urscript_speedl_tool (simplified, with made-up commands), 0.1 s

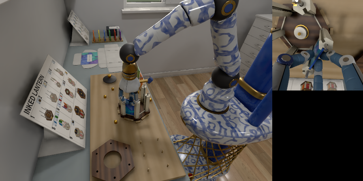R -15 502 524, 0 100 5, -30 5 -95, 11, tips 0 -16 146, 10 7 146, -10 7 146. Base. Camera 639, 2 64 77, 100 -3 0

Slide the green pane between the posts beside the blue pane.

speedl(in_tool([-0.001, -0.002, -0.053, 0.00, 0.00, 0.00]), a=5)
rq_move(231)
set_thumb([0.000, 0.000, 0.000])
set_index([0.000, 0.000, 0.000])
set_middle([-0.014, 0.007, 0.006])
set_base([0.000, 0.000, 0.00])
